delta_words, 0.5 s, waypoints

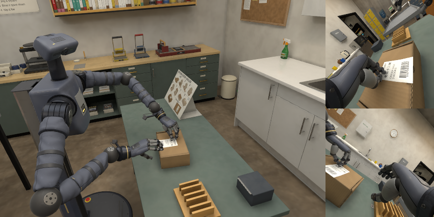R -80 687 835, 67 70 24, 66 -71 24, 62, tips 15 8 125, 21 85 126, 4 85 125, -13 85 122, -28 88 109. L 11 768 1055, 25 93 -27, -62 37 70, 0, tips 10 -43 120, 26 -51 126, 0 -61 130, -13 -50 122, -28 -53 109. Base. Camera 1664, -3 47 88, 100 6 0

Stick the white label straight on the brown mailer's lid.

R right 1 down 2 near 1 tipaway 0 close 1t500500500i500500500m500499500r500499500l500499500 L left 58 up 20 away 11 tipaway 1 tipleft 2t504490499i496506498m504512496r500500500l500500500 B500500500
